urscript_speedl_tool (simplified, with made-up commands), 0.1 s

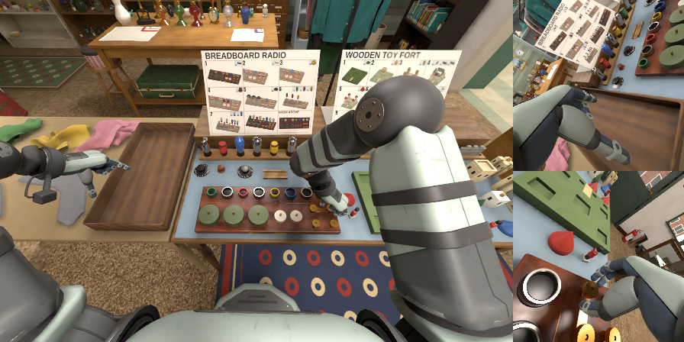R 243 586 280, 0 100 0, 90 0 -44, 33, tips 12 17 104, 20 62 105, 5 62 105, -9 35 50. L -380 423 283, 0 100 0, -52 0 -86, 61, tips 12 11 103, 13 -89 104, 5 -36 62, -9 -34 55. Base. Camera 1398, 0 80 59, 100 0 0

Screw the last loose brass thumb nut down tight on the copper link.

right: speedl(in_tool([-0.002, 0.012, 0.000, 0.04, 0.00, -1.94]), a=5)
right: rq_move(148)
right: set_thumb([0.000, 0.000, 0.000])
right: set_index([0.000, 0.000, 0.000])
right: set_middle([0.000, 0.000, 0.000])
right: set_ring([0.000, -0.010, 0.029])
left: speedl(in_tool([0.000, 0.000, 0.000, 0.00, 0.00, 0.00]), a=5)
left: rq_move(61)
left: set_thumb([0.000, 0.000, 0.000])
left: set_index([0.000, 0.000, 0.000])
left: set_middle([0.000, 0.000, 0.000])
left: set_ring([0.000, 0.000, 0.000])
set_base([0.000, 0.000, 0.00])
